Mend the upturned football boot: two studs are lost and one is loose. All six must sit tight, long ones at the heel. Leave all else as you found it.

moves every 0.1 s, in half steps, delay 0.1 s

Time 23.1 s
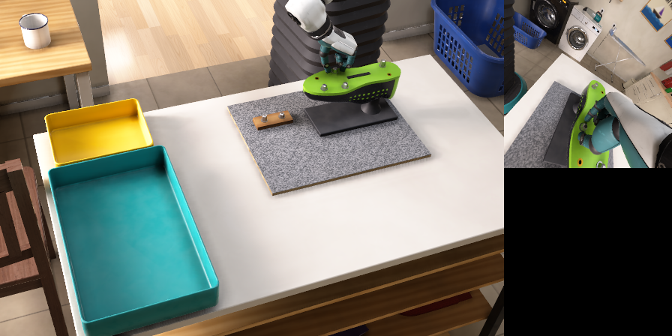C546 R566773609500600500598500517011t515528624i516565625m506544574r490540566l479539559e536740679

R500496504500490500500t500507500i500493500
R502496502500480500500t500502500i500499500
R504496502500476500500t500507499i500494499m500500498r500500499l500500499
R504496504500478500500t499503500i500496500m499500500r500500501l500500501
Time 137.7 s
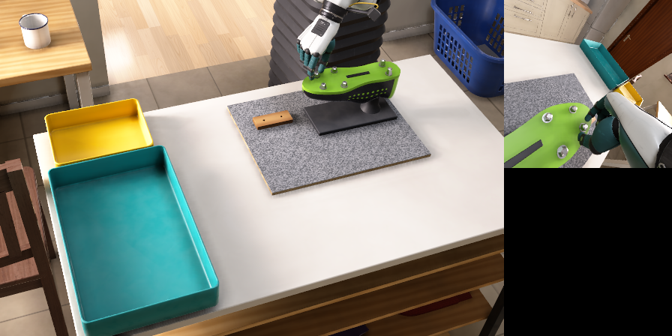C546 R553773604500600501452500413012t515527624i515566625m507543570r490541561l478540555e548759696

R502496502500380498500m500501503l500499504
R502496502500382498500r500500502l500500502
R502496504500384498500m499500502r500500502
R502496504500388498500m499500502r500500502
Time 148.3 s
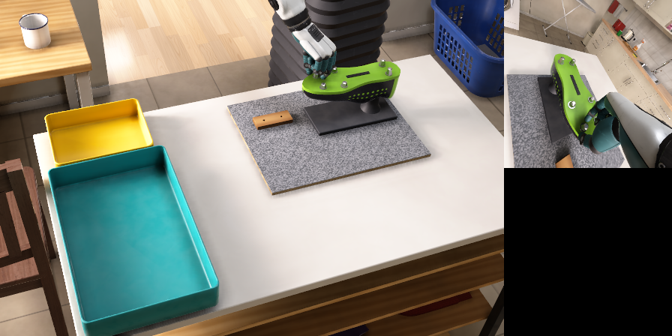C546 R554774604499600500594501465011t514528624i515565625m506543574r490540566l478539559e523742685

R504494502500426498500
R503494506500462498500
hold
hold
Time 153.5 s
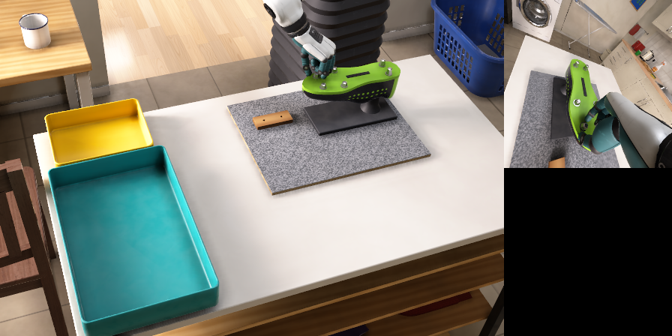C546 R553774604500600500600500491011t515528624i515566626m507543574r490541566l479539559e529737679

R503494506500450500500t501504500i501494500
R501494506500466500500t500504500i501494500
R500496504500472500500t500504500
R500496504500482500500
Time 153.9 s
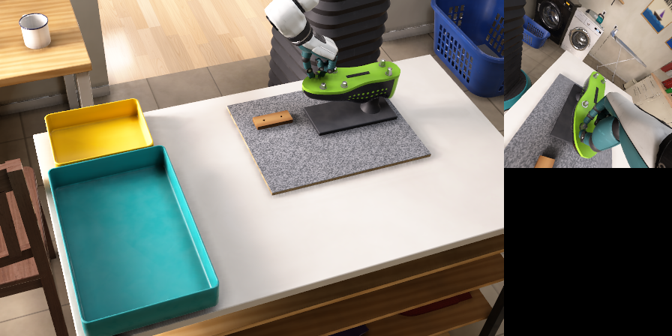C546 R554774604501600500597499525003t515533624i516559626m507543574r490541566l479539559e537729672

R500496504500496502500t500501500i500496499
R498496504500524502500t500505498i501492497m500500499r500500499l500500499
R498496504500550502500t501507498i502490497m500500497r500500497l500500498
R498496504498564500500t501510497i502489496l500500497
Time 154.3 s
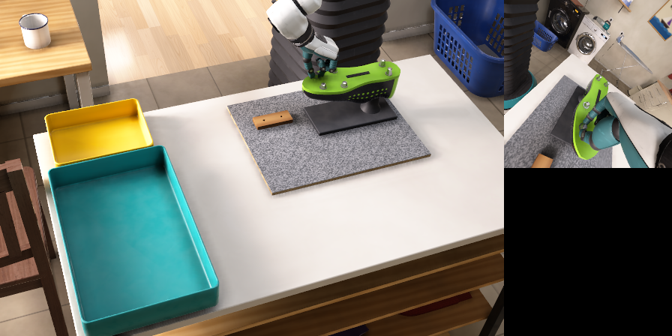C546 R554774604500600500598500520001t515534624i516558626m507543574r490541565l479539559e533733675

R498496504498576500500t501510497i502488496m500500497r500500497
R498496504500588500500t502511497i502487496m500500497r500500497l501501498
R500496504500600500500t502512496i502486495m500500497l501501498
R500496504500604500500i502485495m500500497r500500497l501501498
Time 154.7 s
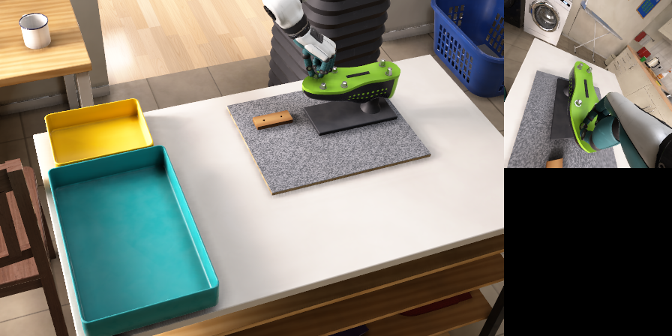C546 R554774604499600500594501467000t514535624i516558626m507544570r490541561l479540556e520744688

R500498504498606500500m500500497l500500498
R500498504498610500500m500500497r500501497l500500498
R502496504498612500500
R502496504500616500500m500500497r500501498l500501498
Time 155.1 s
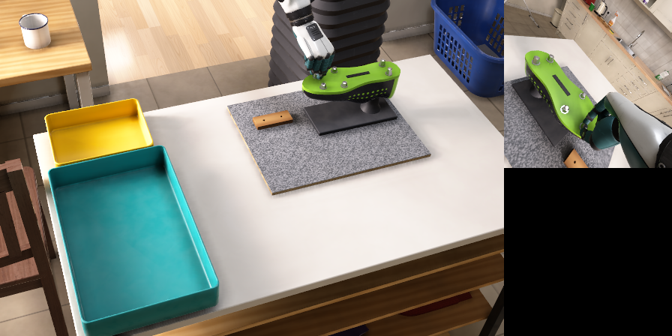C546 R553774604500600500547500412000t514536624i516557626m507544566r490541558l479540553e523754697

R500498504500618500500
R500498504500622502500
R500496504500622502500m500501498r499501499l500501499
R502496504500622502500
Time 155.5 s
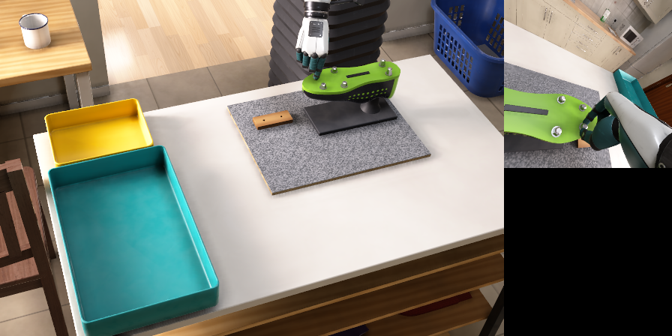C546 R553774604501600500469501405000t515535624i516557626m507544564r490542557l478541552e545759697

R502496504500622502500
R502496504500622502500
R502496504500618502500t503511497i502488496r500501499
R502496504500588504500t501505498i501495498
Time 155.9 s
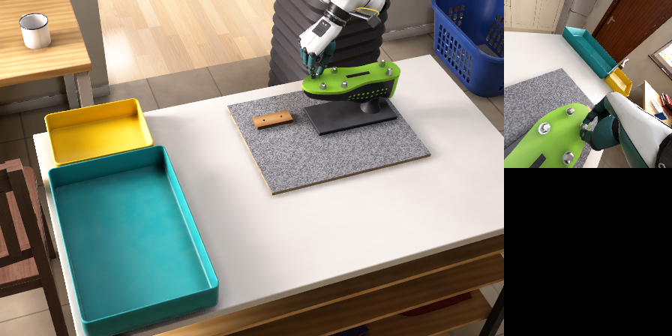C546 R553774604501600500409501459001t514535624i516556626m507545562r490542556l478542551e562750688

Rt500499500i500501500r500499500
R502496504500498500500t500498500i499503500r500499501
R502496504500468498500t500496500i499504500
R500496502500434500500t501492500i499509499m500500502r500500503l500499501
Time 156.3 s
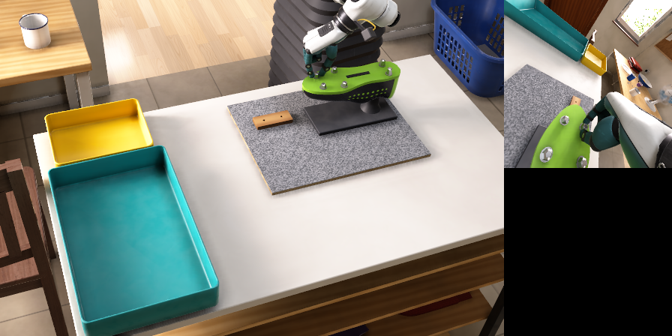C546 R553774604500600500402500481004t514533624i516559626m507545562r490542556l478542551e563748686

R500496502500404500500t501495500i499509499m500499507r500499503l501498505
R500496502500386500500t501498500i500506499m500499505r500499507l500499504
R500496502498382500500i500501500m499499507l501498504
R500496502498380500500i500498500m499500505l501498503
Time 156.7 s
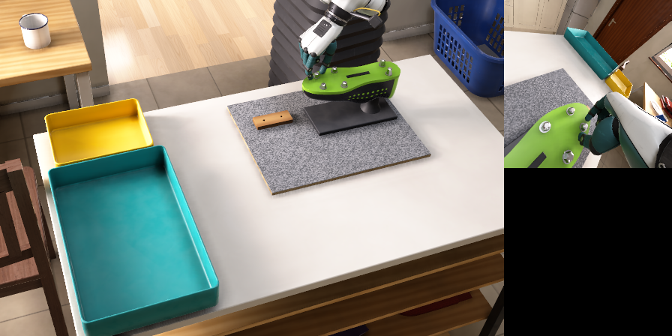C546 R553774604500600501435500424013t515528624i515568625m507544568r490541562l478540555e551758696

R500496502500382498500m500500505r500500502l501499503
R502496502500380498500m500500502r500500502l500500503
R502496504500384498500m500500502
R502494504500386498500
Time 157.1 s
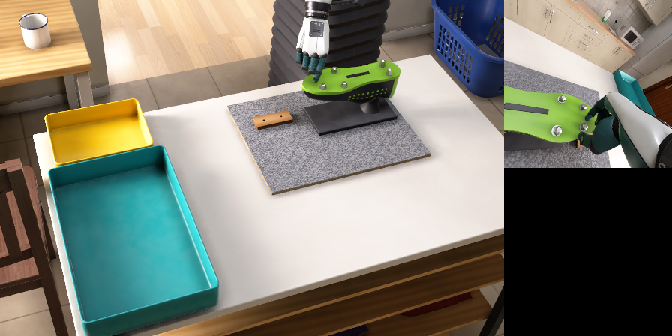C546 R553774604499600500511500401012t515528624i515566625m506543573r490541565l479539559e528757698

R502494504500388498500
R502496502500392496500
R500496500502394496500
R500494500502396498500
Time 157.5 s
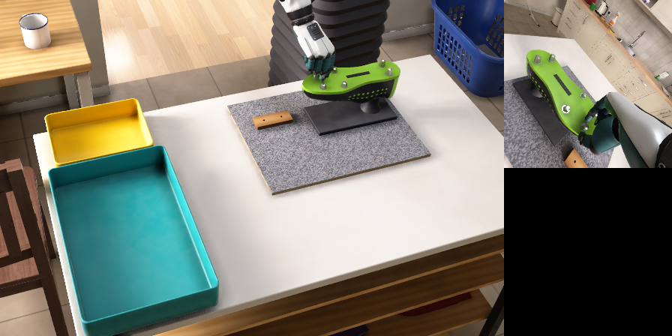C546 R554774604499600500577500436012t515528624i515566625m506543574r490541566l478539559e519747691

R500494502502398498500
R502496502500404498500
R502494504500426498500
R504494504500462500500
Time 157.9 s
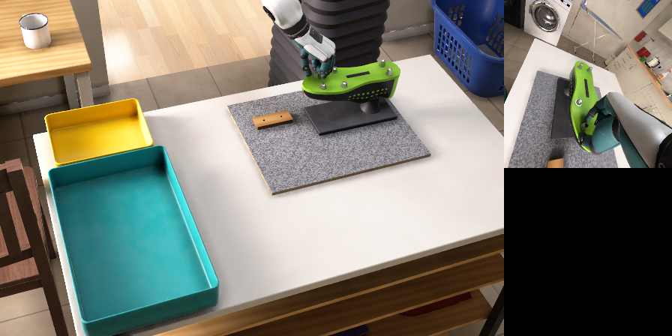C546 R553774604500600500600500498012t515528624i515566625m506543574r490541566l478539559e530736678

R501494506
hold
hold
hold
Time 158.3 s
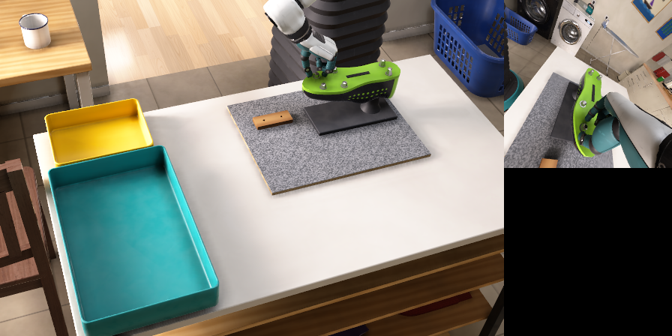C546 R554773604500600500600500508012t515528624i515566625m506543574r490541566l478539559e531735677

R502498502500498500500
R502496502500486500500t500509500i501490500
R500496502500474500500t500503500i500497500
R500494504498466500500t500502500i500497500
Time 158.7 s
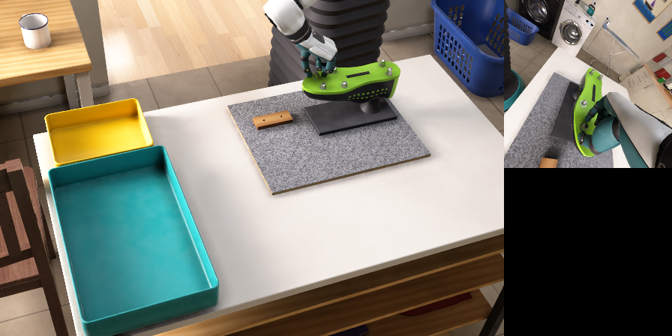C546 R554774604500600500599500514006t515532624i515562625m506543574r490541566l478539559e534732675

R501496506500466500500t500503500i500496500
R503496506500478500500t500503500i500496500
R502496504500496500500i500496500
R500496504498526502500t500501500
